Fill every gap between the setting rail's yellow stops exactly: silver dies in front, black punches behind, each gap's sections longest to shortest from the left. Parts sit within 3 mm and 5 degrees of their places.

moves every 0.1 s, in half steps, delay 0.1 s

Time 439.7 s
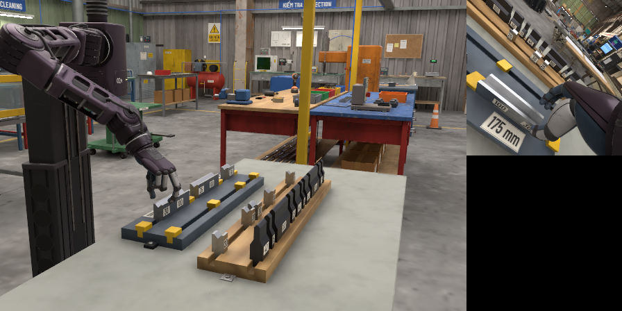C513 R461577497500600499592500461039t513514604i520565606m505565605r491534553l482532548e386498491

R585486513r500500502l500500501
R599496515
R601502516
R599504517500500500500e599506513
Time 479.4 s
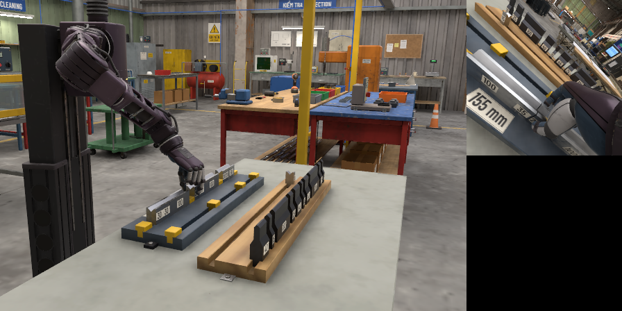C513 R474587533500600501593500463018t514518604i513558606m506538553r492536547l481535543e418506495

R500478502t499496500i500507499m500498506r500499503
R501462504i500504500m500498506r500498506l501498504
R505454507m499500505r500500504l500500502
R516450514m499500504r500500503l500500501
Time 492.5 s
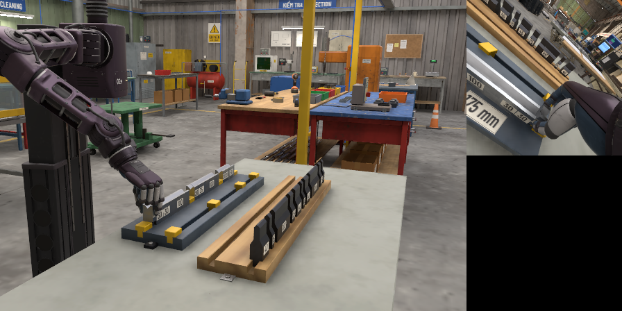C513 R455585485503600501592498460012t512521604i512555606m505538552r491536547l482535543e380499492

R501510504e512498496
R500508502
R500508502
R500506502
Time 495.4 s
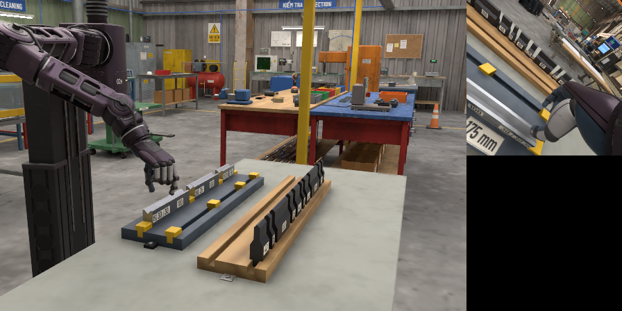C513 R461574489503600501592498460025t512514604i512565605m505536562r492534556l482533550e380497492

Rt500486501i503515501m499508527r499501521l501497511
Rt500480499i504518499m498532539r498523542l499508532
Rt501481498i504517498m499550532r498548541l494535539
Rm500538516r499550524l493553525
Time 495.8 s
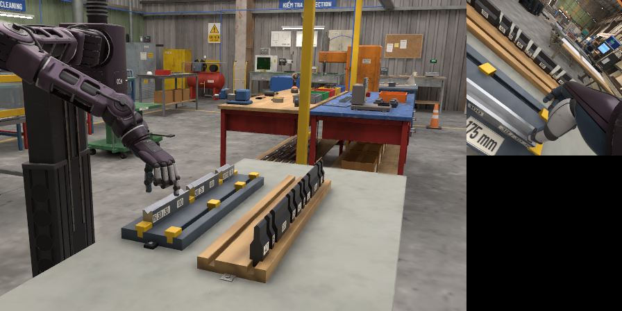C513 R461574489503600501592498460057t512498605i516582606m504554598r491542589l483533573e380497492

Rt500495499m500523502r500531506l495543506
Rm500510499r500514499l499523495
Rr500508499l500510495
R503490504500498500500t500511501i500485501m500489500r500492499l501490503
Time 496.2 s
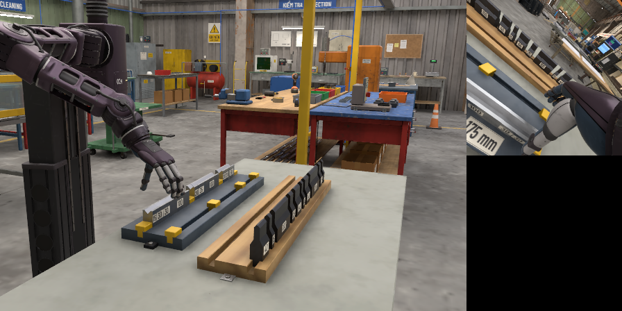C513 R461574489503600501592498460081t512490603i517589604m504588605r490585603l476584588e380497492

R505476507500496500500m500488500r500490499
R517468520500494500500t500514501i500487501m500489500r500490499l500488503
R536468539500492500500t500512500i500489500m500488500r500489500l500497500
R557476559500492502500t500512500i500495500m500489500r500489500l499500499
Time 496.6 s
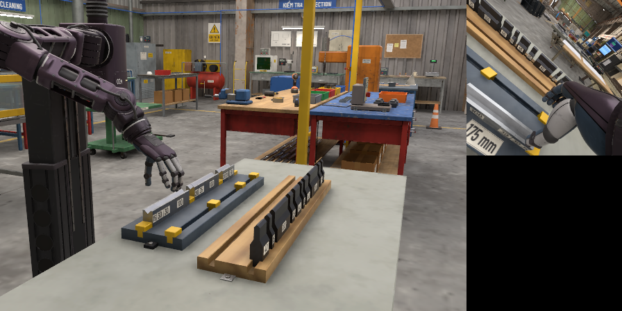C513 R464569492503600501593498463059t513503605i517573606m504576605r490576602l478569593e382496492

R570486571500494502500t500504500i500497500m500495500r500495500l499502498
R575494576498494500500t500504500i500497500m500497500r500496500l499503498
R575498576498494500500i500497500l500499498
R573498577500494500500t500508499i500495499m500497499l500499499
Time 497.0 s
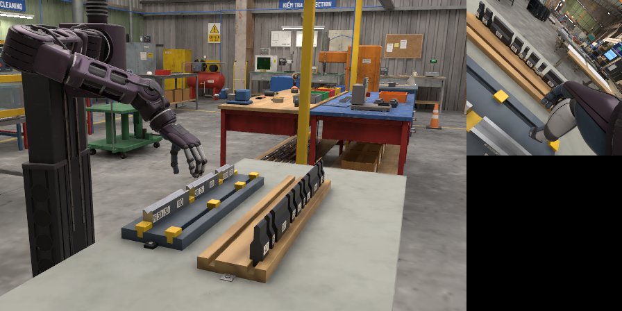C513 R479566507502600501595498468044t513511605i517567606m504567606r490567602l477570592e399499491

R573498577500494500500t500502500i500498500
R574498579500492500500i501500500m500499500
R574498579500492500500i500501500m500501500e592510526
R574498579498494500500i500501500e595502533
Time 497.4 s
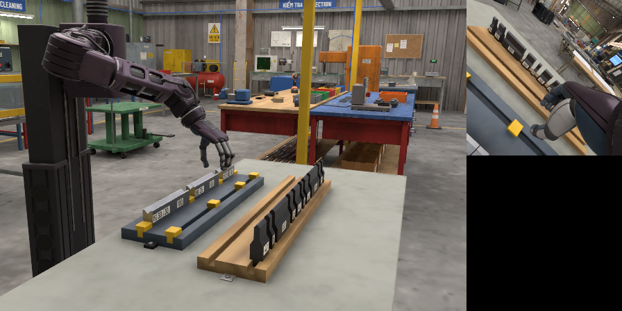C513 R495566523501600501596499472038t513514605i518565605m504565605r490566602l477568591e419502495

R573498577498494500500t500499500e592502540
R571498577500492500500e585508545
R571496577500492500500
R573496575500494500500
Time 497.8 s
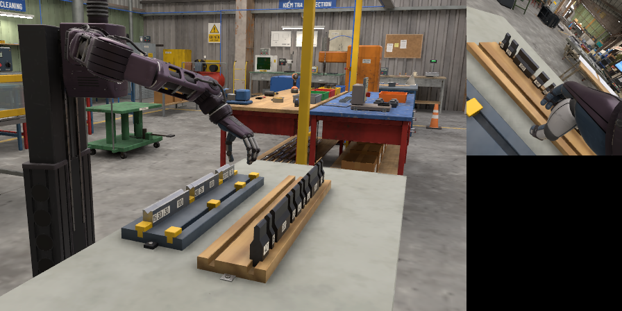C513 R511566539500600501597500477040t512513605i518566605m504566605r490566602l477568591e439503505

R575498574500494500500
R576500568500494498500
R579504560500494498500
R570508541500494498500
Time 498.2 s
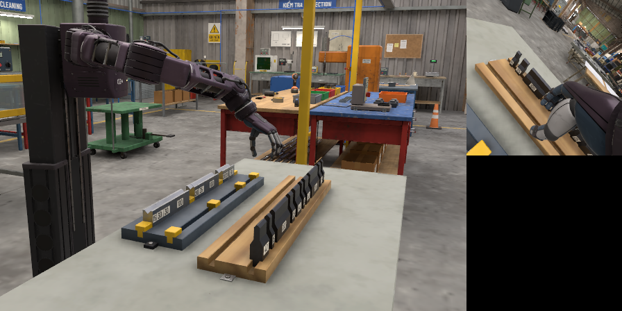C513 R530566556500600501598500482040t512513605i518566605m504566605r490566602l477568591e454506519

R555508515e535504546
R532506500
R512502496
R500500500
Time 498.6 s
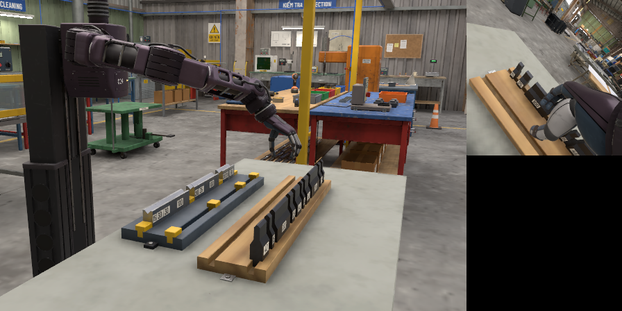C513 R538568557500600501599500484040t512513605i518566605m504566605r490566602l477568591e459506526

hold
hold
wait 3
R496498503
hold
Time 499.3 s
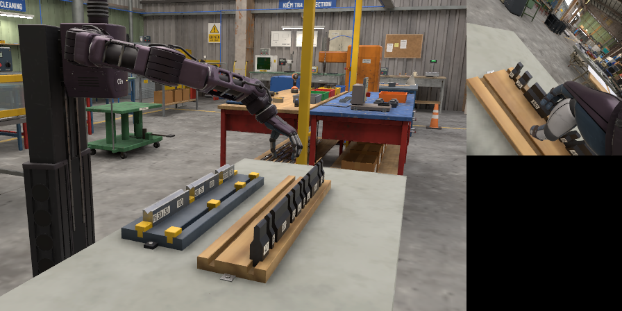C513 R538568557501600501599500484040t512513605i518566605m504566605r490566602l477568591e459506526

hold
hold
B504499500
B515498500
B530496500
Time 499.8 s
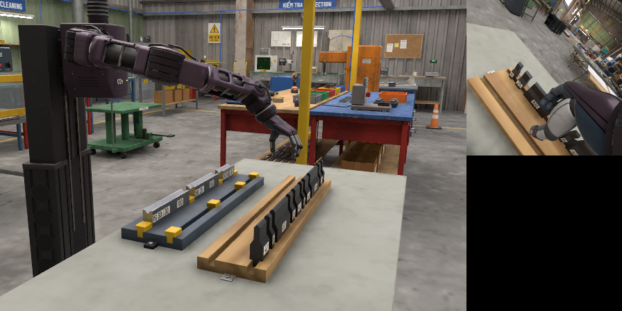C513 R539567557501600501599499484040t512513605i518566605m504566605r490566602l477568591e462506525

B539494500
B540494501
B533495501
B520497500
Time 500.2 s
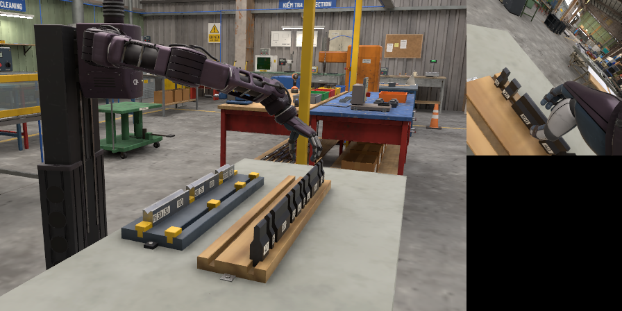C513 R556568553500600501599500484040t512513605i518566605m504566605r490566602l477568591e478506521

hold
hold
hold
hold
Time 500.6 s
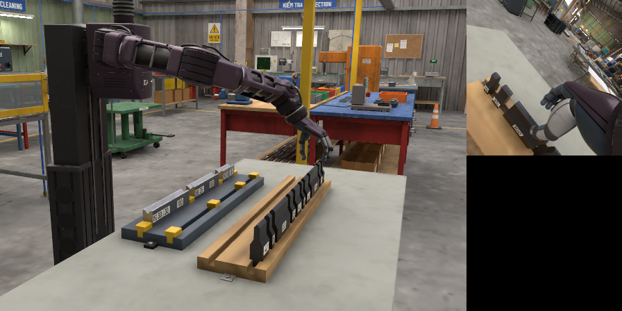C513 R558567552501600501599499484040t512513605i518566605m504566605r490566602l477568591e479506520

hold
hold
hold
hold
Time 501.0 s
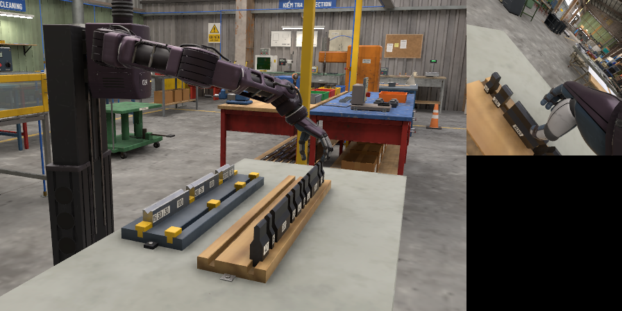C513 R559568552500600501599500484040t512513605i518566605m504566605r490566602l477568591e479506520

R496526503
R496556501498500500500
R496568501
R498564500
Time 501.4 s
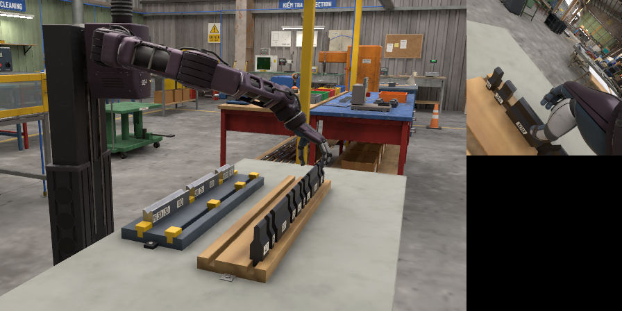C513 R558575552500600500599500484040t512513605i518566605m504566605r490566602l477568591e479512522

R496550503
R496534503t500505500i500495500m500496500r500495500l500494500
R498526502
R498522502t500505500i500495500m500496500r500495500l500494500
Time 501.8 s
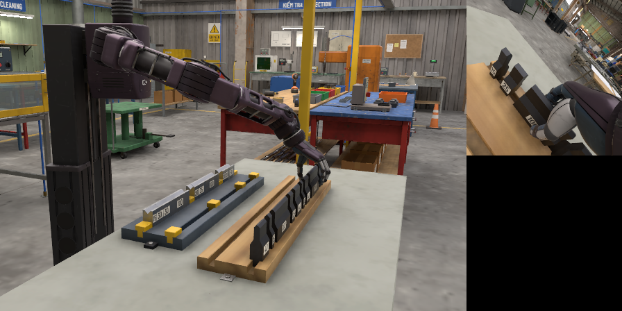C513 R558586552500600500599500484036t512515605i517563605m504564605r490563602l477565592e479517525

R498516502t500505500i500495500m500496500r500495500l500495500
R498512502t500505500i500495500m500496501r500495500l500495500
R498506502t500505500i501500500m500496501r500495500l500495500
Rt500505500i500501500m500495500r500494500l500495500
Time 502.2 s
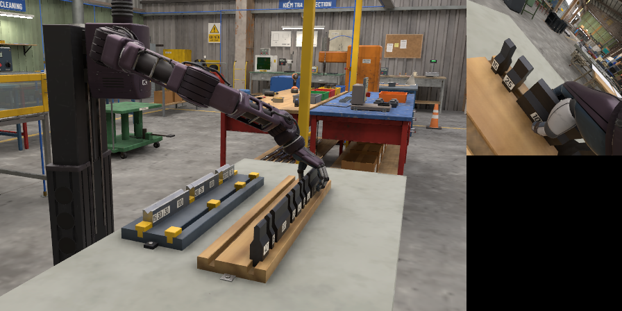C513 R558589552500600500599500484026t513521605i517560606m504559605r490557602l477558592e479519526

Rt500500499m500494500r500494500l500495500
Rt500499500m500496500r500494500l500495500
Rt501512496i500492498m500497498r500498499l500499500
Rt502525492i500486497m500495497r500500499l500501500
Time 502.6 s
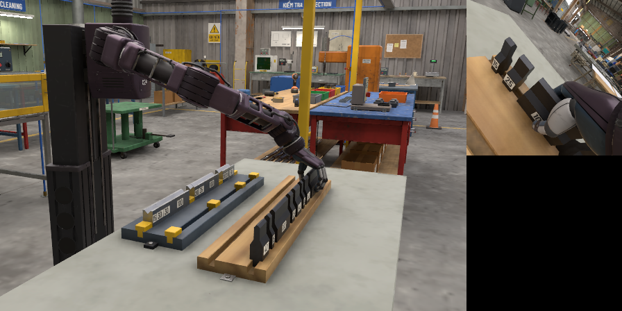C513 R558589552500600500599500484025t513521605i518561606m504556606r490552603l477552592e479519526

Rt504533486i500483495m500492496
R498494502t503530487r500495498
R498492502i499483495m500491497
R498488502
